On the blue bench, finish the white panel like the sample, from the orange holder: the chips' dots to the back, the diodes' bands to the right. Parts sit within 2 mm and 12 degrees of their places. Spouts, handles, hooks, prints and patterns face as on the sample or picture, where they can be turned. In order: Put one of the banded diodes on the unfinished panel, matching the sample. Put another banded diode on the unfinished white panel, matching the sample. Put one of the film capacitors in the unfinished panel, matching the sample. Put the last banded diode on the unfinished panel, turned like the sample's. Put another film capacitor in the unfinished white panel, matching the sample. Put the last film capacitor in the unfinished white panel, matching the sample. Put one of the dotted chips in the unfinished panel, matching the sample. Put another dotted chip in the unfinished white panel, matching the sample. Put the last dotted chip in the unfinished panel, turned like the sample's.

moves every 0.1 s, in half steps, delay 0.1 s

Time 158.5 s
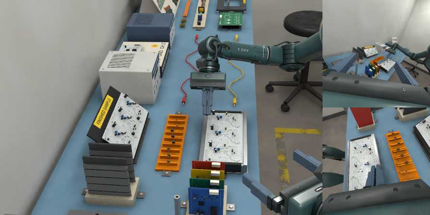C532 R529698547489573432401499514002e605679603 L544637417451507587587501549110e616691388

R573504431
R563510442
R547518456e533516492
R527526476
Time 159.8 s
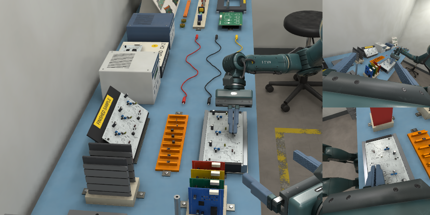C532 R543705534490572432401499514002e616683602 L544637417451507587587501549110e616691388

R500506500
R499506498
hold
hold
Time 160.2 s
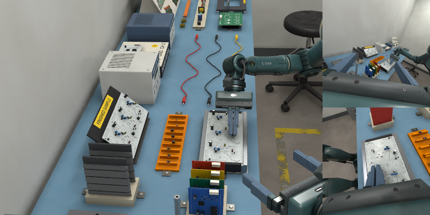C532 R543706533489572431401498514002e617684602 L544637417451507587587501549110e616691388

R502502499
R503502497
R500502500500500500500
R497502503
R497502503
R500502500
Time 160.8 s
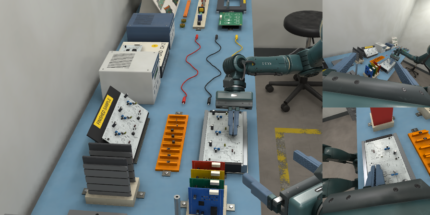C532 R543706533489572431401498514002e617684602 L544637417451507587587501549110e616691388

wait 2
R503502500
R504502502
R501502502
R496502501
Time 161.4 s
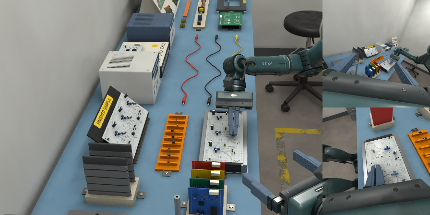C532 R543706533489572431401498514002e617684602 L544637417451507587587501549110e616691388

R496502501
R500502500
hold
hold
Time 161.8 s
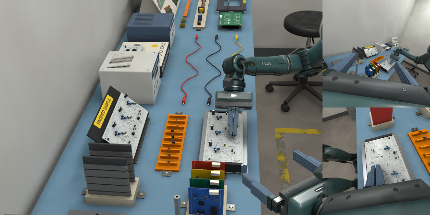C532 R543706533489572431401498514002e617684602 L544637417451507587587501549110e616691388

R500500500
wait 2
R500504500
R500508500
R500508500
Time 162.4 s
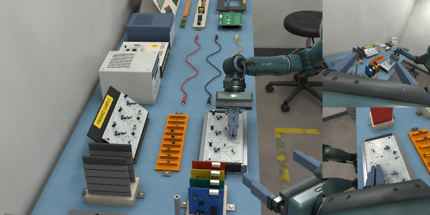C532 R543707533489572431401498514002e617684602 L544637417451507587587501549110e616691388

R500506500
R500504500
hold
R500502500
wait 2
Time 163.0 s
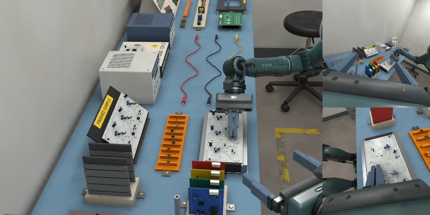C532 R543708533489572431401498514002e617684602 L544637417451507587587501549110e616691388

R500502500500500500519
hold
hold
hold
hold
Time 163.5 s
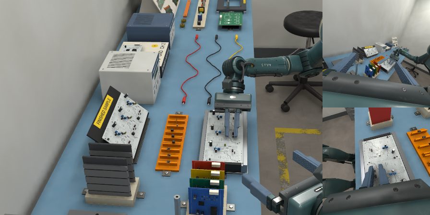C532 R542708534487571431401497515019e617684601 L544637417451507587587501549110e616691388

hold
R511500498499498496500
R511496498
R511488498
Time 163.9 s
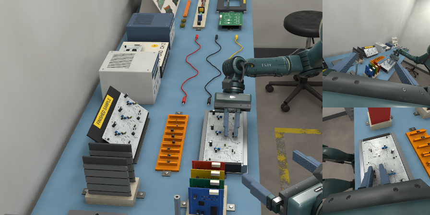C532 R542708534487571431401497515019e617684601 L544637417451507587587501549110e616691388

R511474498
R495468504
R469470516
R448480529
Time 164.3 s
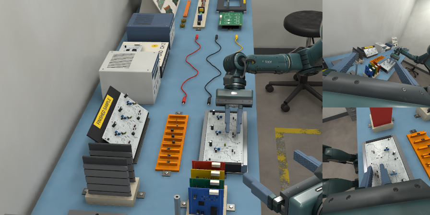C532 R542703534489571431401498514021e614682602 L544637417451507587587501549110e616691388

R429490541e445496489
R417498548e436496484
R412500551e432490483
R412504551503500500500e432484483
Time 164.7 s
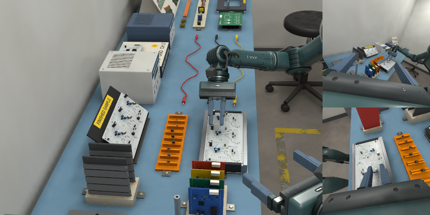C532 R526701543490571431401499514021e601681600 L544637417451507587587501549110e616691388

R413508550
R416516547
R420524546
R437530537
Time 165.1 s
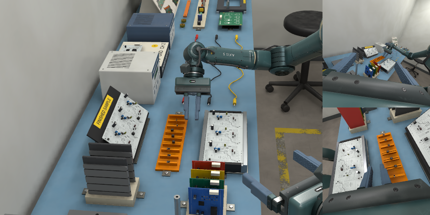C532 R508703553490572431401499514021e587676595 L544637417451507587587501549110e616691388

R460530524
R481526511
R493516504
R498508501
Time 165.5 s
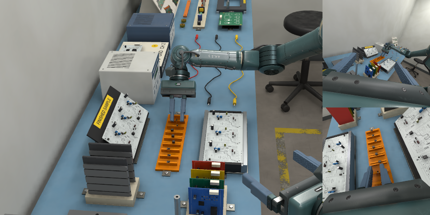C532 R501707557490572432401499514021e582675593 L544637417451507587587501549110e616691388

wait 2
R500500500
hold
R500502500
R502506499
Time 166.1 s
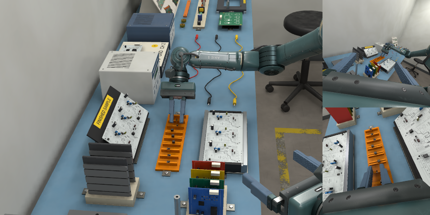C532 R501708557489573432401499514021e582675592 L544637417451507587587501549110e616691388

R502510499
R502510499
R500508500
R500506500
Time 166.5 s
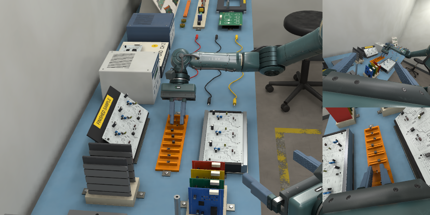C532 R501710557489573432401499514021e583675592 L544637417451507587587501549110e616691388

hold
hold
R500502500500500500479
hold
hold
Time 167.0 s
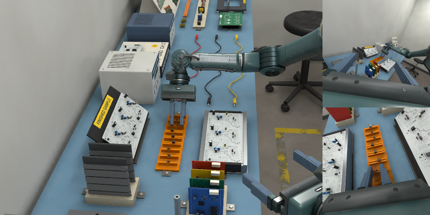C532 R501711557489572432401499514018e583675592 L544637417451507587587501549110e616691388

hold
hold
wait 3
R500498500
R500492500
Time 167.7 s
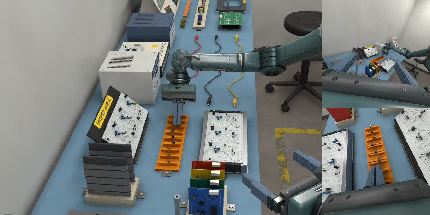C532 R501711557489573432401499514002e583675592 L544637417451507587587501549110e616691388

R502476499
R505460493
R520450474
R539450453e526514509
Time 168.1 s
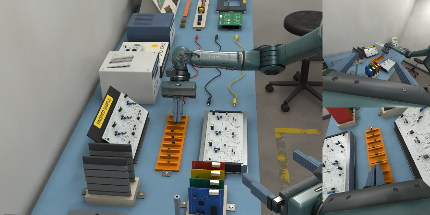C532 R502705556489573432401498514002e584675594 L544637417451507587587501549110e616691388

R555462436
R566474426
R571488420
R569496418
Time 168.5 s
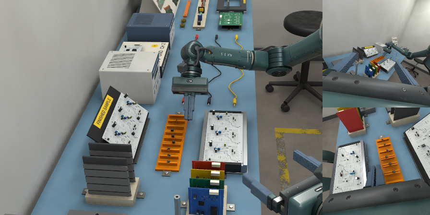C532 R514698542489573432401498514002e593680596 L544637417451507587587501549110e616691388

R569500418
R568500419e530526489
R568500419e528528483
R568504419
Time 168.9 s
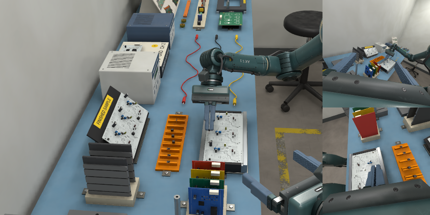C532 R528698526489572432401498514002e600685594 L544637417451507587587501549110e616691388

R558512433
R543522449
R523528472
R511528488502500499500
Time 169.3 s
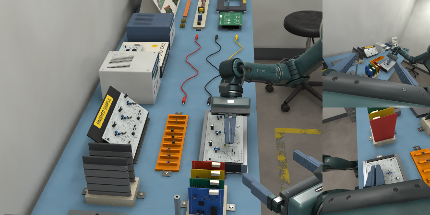C532 R540701513489572432401498514002e604689591 L544637417451507587587501549110e616691388

R502520499
R500512500
hold
hold
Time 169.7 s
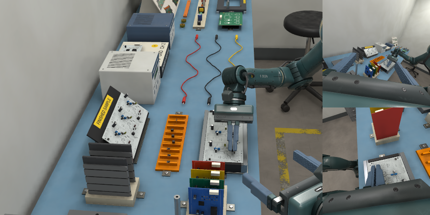C532 R540704512489573432401499514002e605690591 L544637417451507587587501549110e616691388

hold
R500502500498500501500
R500506500
R501506502
R500506500
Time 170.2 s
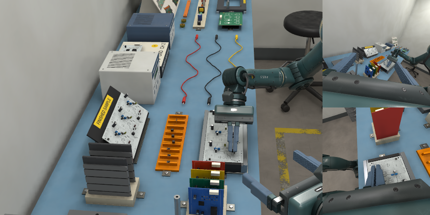C532 R540705512489572432401498514002e606690591 L544637417451507587587501549110e616691388

R500504500
hold
hold
R500504500
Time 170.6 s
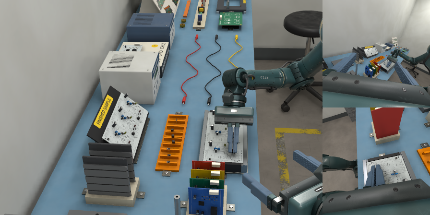C532 R540706512489572432401498514002e606690591 L544637417451507587587501549110e616691388

R500508500
R500508500
R500506500
R500504500
